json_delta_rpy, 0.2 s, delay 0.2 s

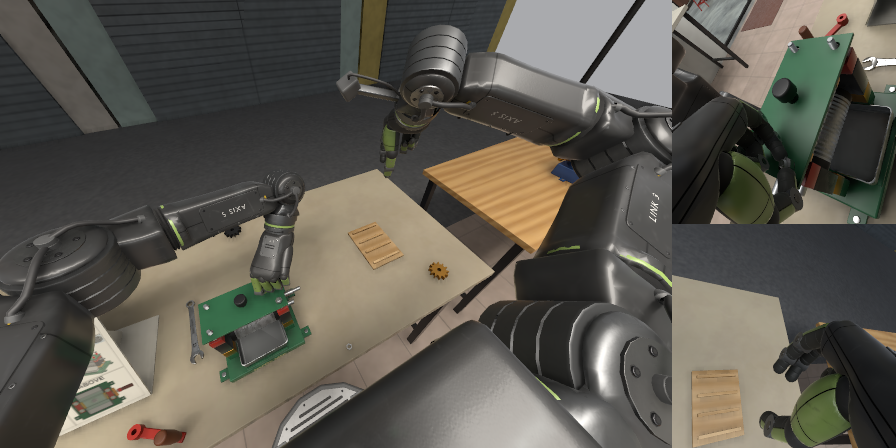R 414 -336 1156, 1 1 -100, 82 -57 1, 38, tips 15 21 124, 23 74 125, 6 73 125, -10 40 66, -21 39 59. L 383 -32 955, 0 0 -100, 73 -68 0, 1, tips 19 -34 105, 19 -58 108, 7 -43 69, -10 -40 61, -21 -40 56. Base. Head -28 47. Camera 92 -41 1422, 60 -32 -73, -47 -88 0

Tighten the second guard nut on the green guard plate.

{"right": {"position": {"x": 0.0, "y": 0.3, "z": 0.1}, "grip": 0.39}, "left": {"position": {"x": -0.2, "y": 1.4, "z": 0.0}, "rotation": {"roll": -0.1, "pitch": 0.1, "yaw": -23.3}, "thumb": {"thumb_x": -0.2, "thumb_y": -0.3, "thumb_z": 0.9}, "middle": {"middle_x": 0.0, "middle_y": 0.0, "middle_z": -1.5}, "little": {"little_x": -0.2, "little_y": -0.7, "little_z": -1.0}}}
